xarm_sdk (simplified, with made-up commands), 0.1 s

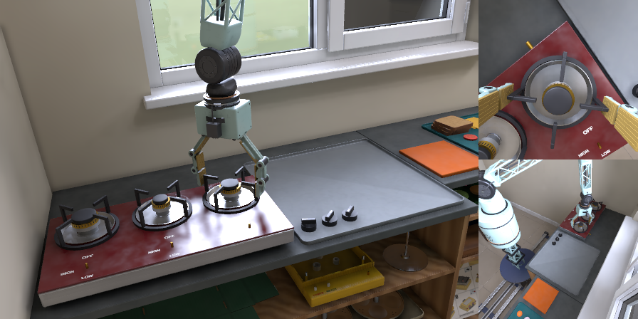R 504 -551 855, 0 0 -100, -70 71 0, 165. Base. Camera 749 416 1409, -25 -87 -43, -95 31 -7
arm.set_servo_cartesian([503.5, -551.2, 855.3, -179.8, -0.1, -135.5])
arm.set_gripper_position(798)
base.move(0.0, 0.0, 0.0)

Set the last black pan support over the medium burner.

arm.set_gripper_position(850)
base.move(0.1, 0.0, 0.0)
